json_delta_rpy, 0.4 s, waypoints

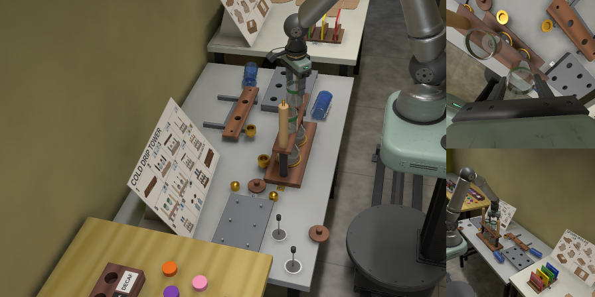R 436 23 255, 0 0 -100, 70 -71 0, 58. Camera 178 1348 1217, 28 -69 -67, -95 -30 -8

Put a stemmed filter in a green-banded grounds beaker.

{"arm": {"position": {"x": 0.5, "y": -0.2, "z": -20.1}, "grip": 0.44}}
